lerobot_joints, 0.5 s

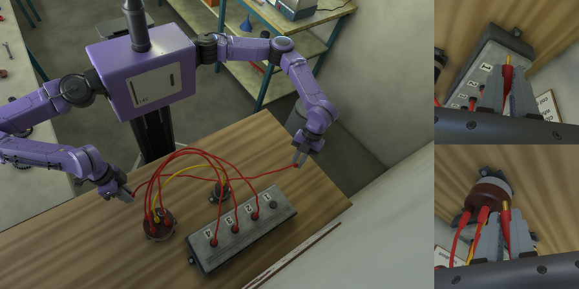R joints 54 89 128 139 62 82 133, 411 -251 191, 32 24 -92, -92 31 -24, 14. L joints 98 60 84 83 79 87 109, 607 326 210, 23 -28 -93, 91 41 10, 14. Torso joints 757. Base. Camera 775 -194 988, -42 33 -85, 53 85 7
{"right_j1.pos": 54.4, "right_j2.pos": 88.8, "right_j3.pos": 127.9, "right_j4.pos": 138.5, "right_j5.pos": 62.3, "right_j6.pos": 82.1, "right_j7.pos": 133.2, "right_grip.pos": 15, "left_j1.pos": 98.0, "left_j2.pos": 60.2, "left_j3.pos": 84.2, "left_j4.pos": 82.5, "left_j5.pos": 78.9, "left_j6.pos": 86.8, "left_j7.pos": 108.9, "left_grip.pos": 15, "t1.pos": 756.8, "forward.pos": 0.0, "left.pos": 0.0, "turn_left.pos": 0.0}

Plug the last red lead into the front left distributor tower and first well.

{"right_j1.pos": 54.3, "right_j2.pos": 96.7, "right_j3.pos": 122.3, "right_j4.pos": 137.8, "right_j5.pos": 80.5, "right_j6.pos": 55.5, "right_j7.pos": 147.4, "right_grip.pos": 0, "left_j1.pos": 85.8, "left_j2.pos": 60.8, "left_j3.pos": 92.4, "left_j4.pos": 81.3, "left_j5.pos": 96.2, "left_j6.pos": 67.2, "left_j7.pos": 115.3, "left_grip.pos": 0, "t1.pos": 756.8, "forward.pos": 0.0, "left.pos": 0.0, "turn_left.pos": 0.0}
